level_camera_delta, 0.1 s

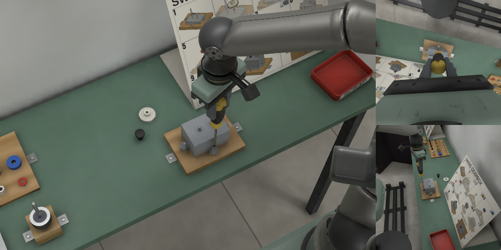R 76 1110 690, 4 100 -3, -69 0 -72, 31. Camera 1331, 1 86 50, 100 -1 0

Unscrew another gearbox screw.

R499500500500555500494
